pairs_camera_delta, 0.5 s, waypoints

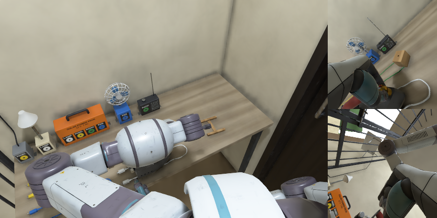R -99 287 858, -46 -65 60, -48 -39 -79, 0, tips 30 54 100, 26 60 154, 8 54 93. L 9 151 982, -17 74 65, 54 62 -57, 0, tips 22 -43 153, 24 -70 155, 9 -56 79. Camera 927, -6 -68 -73

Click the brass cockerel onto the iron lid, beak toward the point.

R: position x=+0 y=+0 z=+0 rotation rx=-0.4 ry=+0.7 rz=+0.3 thumb thumb_x=+0 thumb_y=+0 thumb_z=+0 index index_x=+0 index_y=-2 index_z=+0 middle middle_x=+0 middle_y=+0 middle_z=+1 | L: position x=+1 y=+10 z=+10 rotation rx=+0.0 ry=+0.0 rz=-0.1 thumb thumb_x=+2 thumb_y=-10 thumb_z=-3 index index_x=+2 index_y=+10 index_z=-3 middle middle_x=+0 middle_y=+0 middle_z=+0
